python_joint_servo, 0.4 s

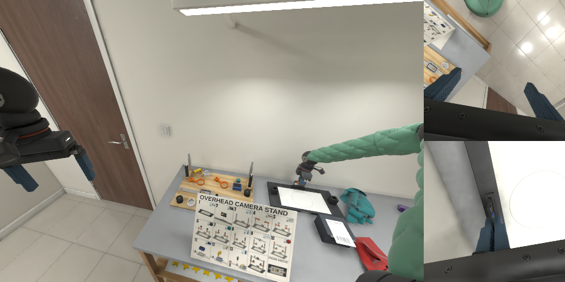R joints -61 112 14 82 113 -45 -64, 631 -801 70, -1 0 -100, -87 49 1, 3. L joints 107 65 -82 136 -68 100 -106, 499 252 538, 0 0 -100, 0 100 0, 110. Torso joints 863. Base. Camera 148 -30 797, 83 -25 -50, -29 -96 0
right.servo_j([-1.069, 1.946, 0.239, 1.432, 1.975, -0.779, -1.116])
right.gripper.move(0.003)
left.servo_j([1.868, 1.127, -1.433, 2.377, -1.189, 1.752, -1.847])
left.gripper.move(0.110)
torso.move(0.863)
base.move(0.000, 0.000, 0.000)

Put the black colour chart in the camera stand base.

right.servo_j([-1.082, 1.948, 0.245, 1.427, 1.979, -0.772, -1.118])
right.gripper.move(0.000)
